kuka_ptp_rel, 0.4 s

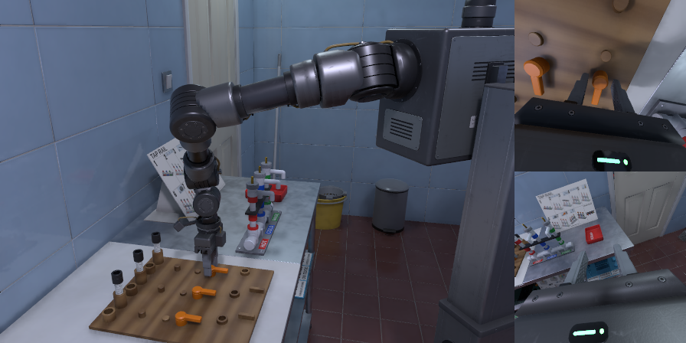R joints 80 54 -123 105 20 -7 -104, 605 -215 294, 66 67 -35, 71 -70 0, 48. L joints 66 66 -120 88 -37 -7 -15, 354 541 36, -1 0 -100, 81 -58 0, 42. Torso joints 931. Camera -646 788 682, 88 -35 -33, -37 -93 -1

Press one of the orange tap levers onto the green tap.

L: PTP_REL {A1 -1.32, A2 -0.73, A3 0.11, A4 -1.04, A5 1.39, A6 -0.42, A7 0.30}
